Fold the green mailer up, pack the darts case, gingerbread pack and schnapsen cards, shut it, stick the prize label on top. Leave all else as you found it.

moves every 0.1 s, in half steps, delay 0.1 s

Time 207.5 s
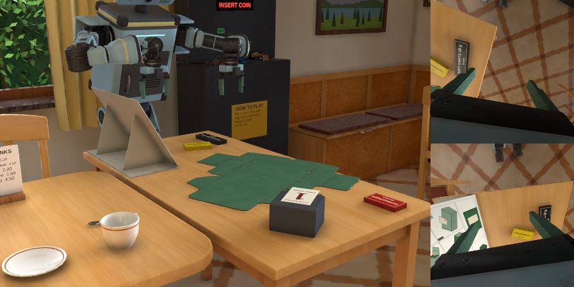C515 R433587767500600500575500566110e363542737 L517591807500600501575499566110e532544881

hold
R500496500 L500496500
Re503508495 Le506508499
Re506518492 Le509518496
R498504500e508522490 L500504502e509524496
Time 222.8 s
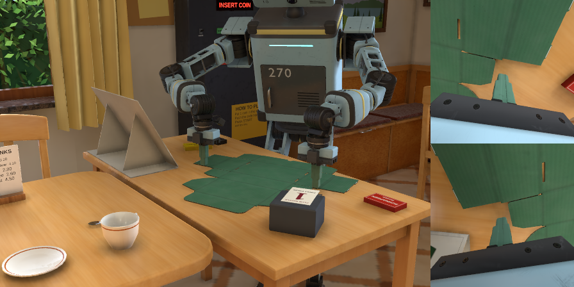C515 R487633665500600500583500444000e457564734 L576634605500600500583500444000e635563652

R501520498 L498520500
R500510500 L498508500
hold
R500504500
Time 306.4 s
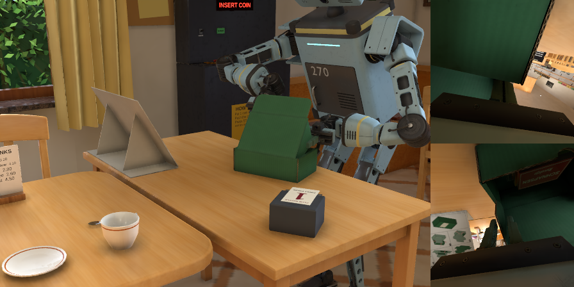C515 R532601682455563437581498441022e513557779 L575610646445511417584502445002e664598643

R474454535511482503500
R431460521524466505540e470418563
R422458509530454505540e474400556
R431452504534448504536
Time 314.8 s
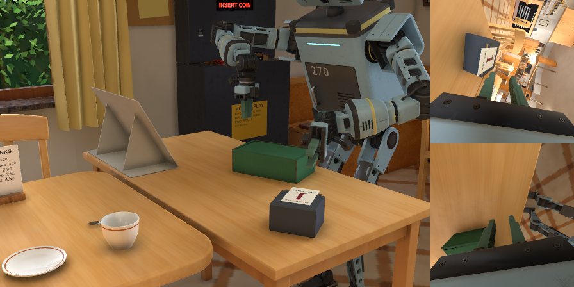C515 R530602725500600500556500583021e507522794 L562601569461526412491404475030e659567620

R502500500
L500500500500500500500
L500504500
L500524500
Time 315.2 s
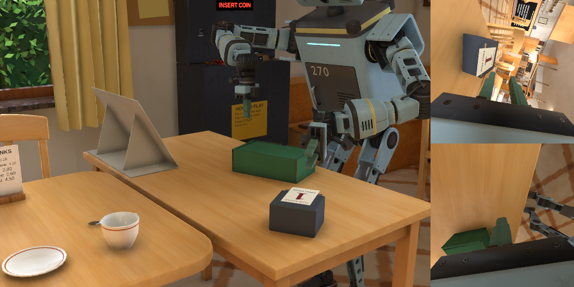C515 R530602725500600500556500583000e507522794 L562601569461526412490403476030e658567620

L502544500
L502556501e492518508
L502558500e490518509
L498552490e486518510
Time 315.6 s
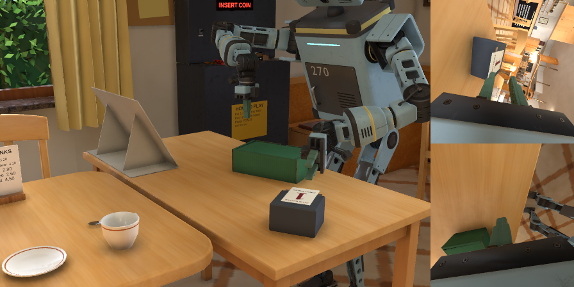C515 R530603725500600500556500583000e507522794 L562612569461526412490403476030e656571621

L493542481
L490524474
L487510470
L486502468
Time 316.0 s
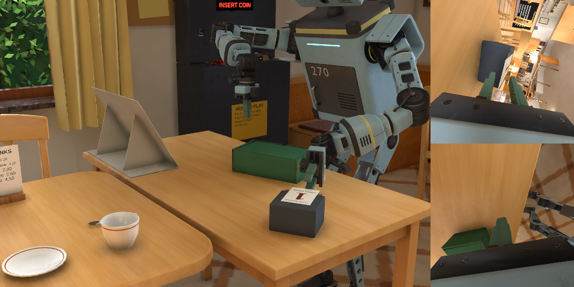C515 R530602725500600500556500583000e507522794 L560618563461526412490403476030e652573623

L487502472
L492500483
hold
hold
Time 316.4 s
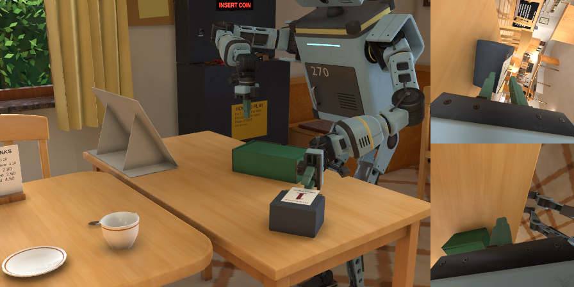C515 R530602725500600500556500583000e507522794 L559618559461526412490403476030e649573623

L500500502500502500494
hold
L500502500500500500494
L500502500500500500494
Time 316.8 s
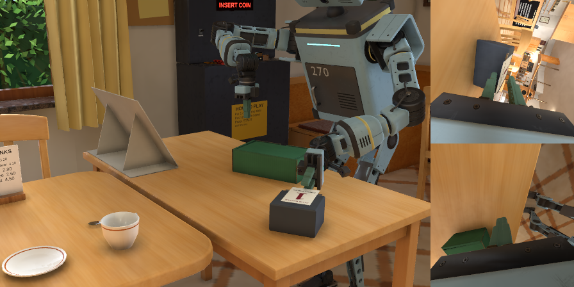C515 R530602725500600500556500583000e507522794 L559618560460526412489403476023e649573623

L500500500
L502500500500500500494
hold
L500500500500500500496
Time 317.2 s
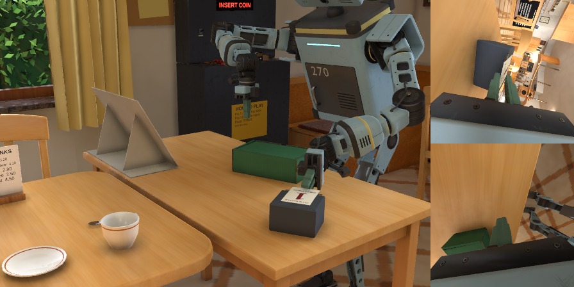C515 R530602725500600500556500583000e507522794 L559618560460526412489403476012e649573623

hold
L500500500500500500497
hold
hold
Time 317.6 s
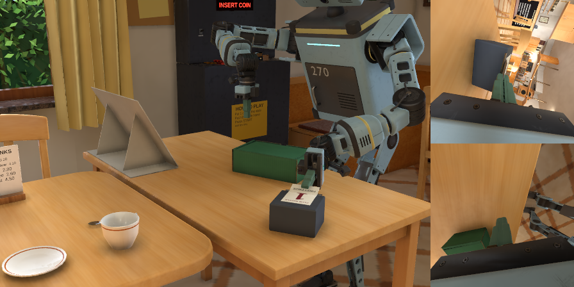C515 R530602725500600500556500583000e507522794 L559618559460525412490403477000e650573623

hold
hold
L500494502
L501482504
L503464505
